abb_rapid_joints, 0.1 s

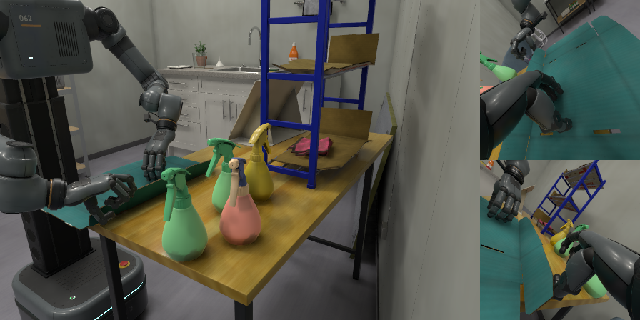R joints 24 24 -4 62 98 -64 -85, 629 -179 46, 26 54 -80, 37 71 60, 29, tips 17 15 108, 27 78 109, 6 44 75, -13 40 66. L joints 16 35 -42 106 52 -58 -27, 476 64 18, 1 0 -100, -34 94 0, 54, tips 17 -11 123, 27 -83 124, 6 -79 124, -16 -82 121. Torso joints 680. Base. Camera 1250 -613 413, -53 78 -34, 83 56 -1
T_ROB_R: MoveAbsJ [24.0,23.9,-3.5,62.4,98.2,-64.3,-85.2], vmax, fine, tool0;
T_ROB_R: g_MoveTo 29.2;
T_ROB_R: Set_thumb [17.3,15.1,107.7];
T_ROB_R: Set_index [26.8,77.6,109.3];
T_ROB_R: Set_middle [5.6,43.9,75.4];
T_ROB_R: Set_ring [-13.1,39.9,66.4];
T_ROB_L: MoveAbsJ [15.5,35.5,-42.2,105.9,52.0,-57.8,-26.8], vmax, fine, tool0;
T_ROB_L: g_MoveTo 53.9;
T_ROB_L: Set_thumb [16.6,-10.8,123.3];
T_ROB_L: Set_index [26.9,-83.2,124.1];
T_ROB_L: Set_middle [5.6,-79.2,123.9];
T_ROB_L: Set_ring [-15.7,-81.7,120.8];
Set_torso [679.8];
Set_base [0.0,0.0,0.0];

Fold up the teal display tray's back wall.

T_ROB_R: MoveAbsJ [22.7,23.5,-3.2,61.3,98.5,-65.0,-88.0], vmax, fine, tool0;
T_ROB_R: g_MoveTo 29.7;
T_ROB_R: Set_thumb [17.5,14.9,107.5];
T_ROB_R: Set_index [26.9,78.1,109.3];
T_ROB_R: Set_middle [5.6,44.1,75.1];
T_ROB_R: Set_ring [-13.2,39.9,66.5];
T_ROB_L: MoveAbsJ [15.0,35.0,-42.8,103.8,52.0,-56.3,-28.2], vmax, fine, tool0;
T_ROB_L: g_MoveTo 38.6;
T_ROB_L: Set_thumb [16.6,-17.7,123.3];
T_ROB_L: Set_index [26.9,-79.9,124.3];
T_ROB_L: Set_middle [5.6,-79.8,124.2];
T_ROB_L: Set_ring [-15.8,-81.7,120.8];
Set_torso [678.7];
